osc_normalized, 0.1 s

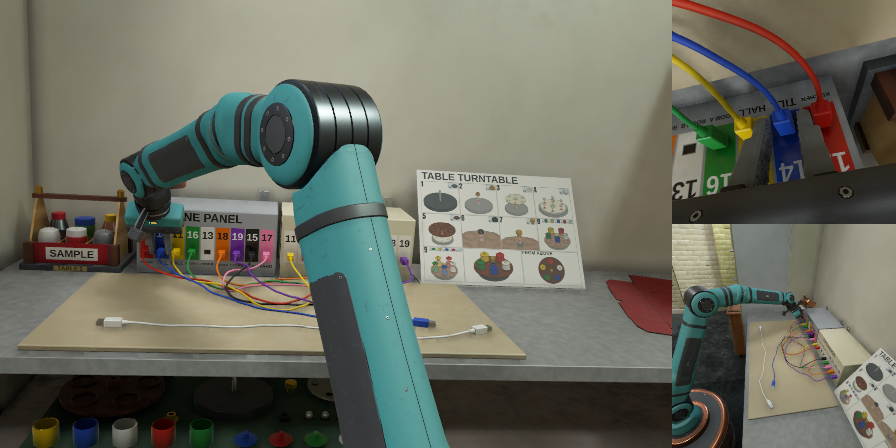R 927 293 66, 57 -9 -81, 16 99 1, 22. Camera -344 260 381, 94 -27 -19, -26 -96 6

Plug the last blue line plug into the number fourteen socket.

[-0.008, 0.000, 0.008, 0.001, 0.003, -0.020, 0.48]
